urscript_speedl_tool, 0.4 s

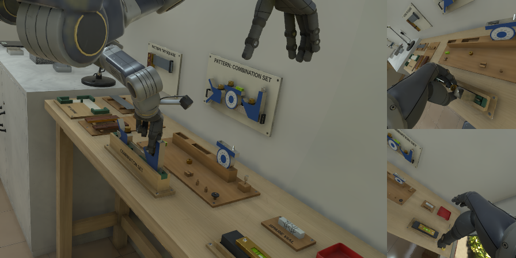R 151 92 679, 0 100 0, 83 0 56, 96, tips 15 -12 123, 21 106 124, 4 106 125, -13 107 122, -28 104 102. L -63 434 995, 0 100 0, -8 0 -100, 12, tips 15 -34 124, 24 -61 125, 7 -61 125, -10 -40 66, -21 -39 59. Base. Camera 534, 4 34 94, 99 -12 0

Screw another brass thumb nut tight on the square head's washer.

speedl(in_tool([-0.001, 0.000, 0.000, 0.00, 0.00, 0.00]), a=5) # right
rq_move(0) # right
set_thumb([0.000, 0.000, 0.000]) # right
set_index([0.000, 0.000, 0.000]) # right
set_middle([0.000, 0.000, 0.000]) # right
set_ring([0.000, 0.000, 0.000]) # right
set_little([0.000, 0.000, 0.000]) # right
speedl(in_tool([0.003, -0.001, 0.000, 0.00, 0.00, 0.68]), a=5) # left
rq_move(255) # left
set_thumb([-0.001, -0.003, 0.001]) # left
set_index([-0.003, 0.005, -0.003]) # left
set_middle([0.000, 0.002, 0.000]) # left
set_ring([0.000, 0.002, -0.012]) # left
set_little([-0.001, 0.000, -0.009]) # left
set_base([0.000, 0.000, 0.000])
